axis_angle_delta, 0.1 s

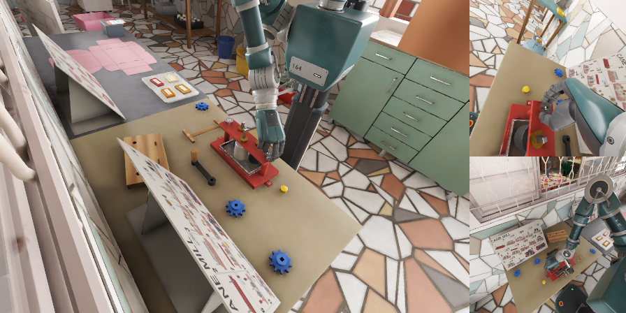R 343 79 119, -1 0 -100, 51 86 -1, 20, tips 16 28 124, 24 62 125, 7 64 125, -10 42 56, -22 42 51. Base. Camera 821 295 592, -58 -41 -71, -67 74 11

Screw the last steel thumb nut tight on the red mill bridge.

position: 0.2 0.1 0.0; rotation: -0.01 -0.02 -1.00 18.5; gripper: 0.5; thumb: 0.6 2.7 -1.0; index: -0.3 -1.2 -0.4; middle: -0.1 -1.4 -0.6; ring: 0.0 0.0 0.1; little: 0.0 0.0 0.0
base: 0.0 0.0 0.0
